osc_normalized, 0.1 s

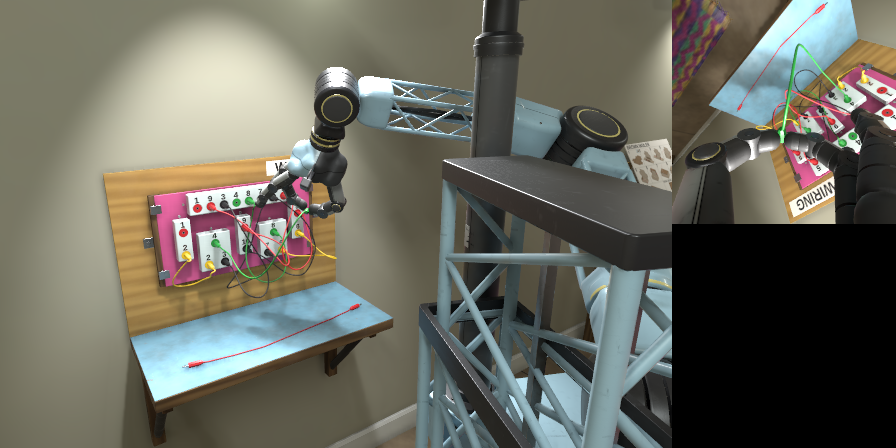R -289 598 1086, -18 47 -86, -88 32 36, 4, tips 0 -17 159, 30 96 176, 0 10 160, -30 95 176. Base. Camera -368 -366 1342, 14 95 -29, 99 -15 -1

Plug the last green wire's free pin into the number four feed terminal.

[-0.071, 0.044, 0.045, 0.005, 0.061, 0.094, 1.00, 0.000, 0.000, 0.000, 0.000, 0.000, 0.000, 0.000, 0.000, 0.000, 0.000, 0.000, 0.000, 0.000, 0.000, 0.000]
